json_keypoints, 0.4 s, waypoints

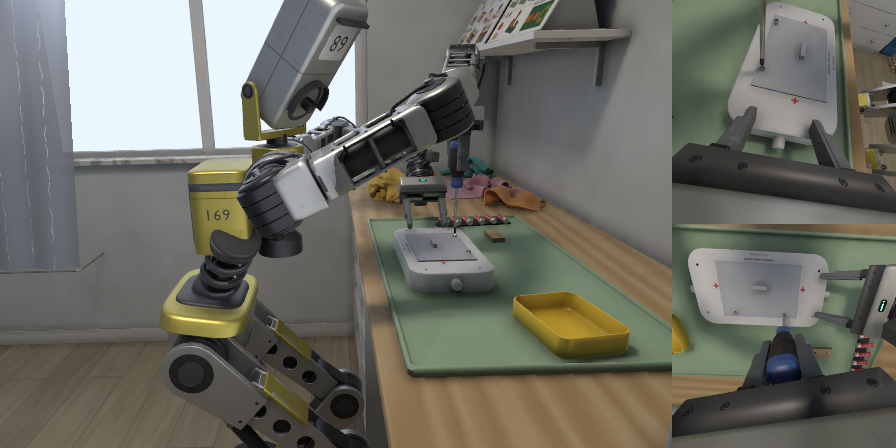R 412 56 213, -1 0 -100, -26 97 0, 29. L 368 142 63, 0 -75 -66, -100 0 0, 70. Base. Camera 136 -999 383, 1 96 -27, 100 -2 -2
{"right": {"points": [412.2, 55.9, 333.4, 418.0, 32.4, 213.3, 405.2, 80.1, 213.5]}, "left": {"points": [368.1, 232.2, 142.4, 322.8, 142.2, 63.3, 412.7, 141.7, 63.4]}, "base": [0.0, 0.0, 0.000]}

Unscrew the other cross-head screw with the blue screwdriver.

{"right": {"points": [413.4, 58.7, 333.6, 406.8, 50.7, 213.6, 419.2, 66.7, 213.6]}, "left": {"points": [367.7, 231.6, 135.9, 321.8, 143.0, 55.6, 411.7, 142.2, 55.3]}, "base": [0.2, 0.1, 0.001]}
